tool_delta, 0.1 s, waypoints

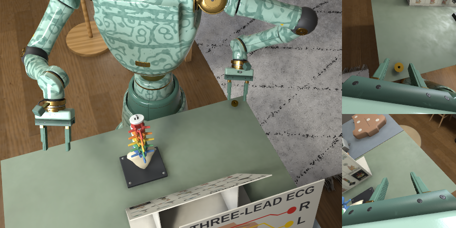R -361 996 628, -2 76 -65, -100 0 4, 61. L 270 1175 976, -5 74 -67, -100 0 8, 52. Base. Camera 1218, 0 80 60, 100 0 0

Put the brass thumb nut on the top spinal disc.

R500499499501500499500 L492504509500500500499 B500500500
